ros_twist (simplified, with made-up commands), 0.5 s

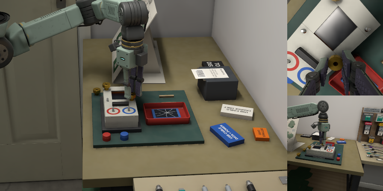R 543 -370 98, 0 0 -100, 94 35 0, 22. Camera -84 -1502 767, 45 76 -47, 87 -50 2

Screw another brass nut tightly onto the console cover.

twist: {linear: {x: -0.001, y: 0.000, z: 0.000}, angular: {x: 0.00, y: 0.00, z: -0.01}}
gripper: {position: 0.032}
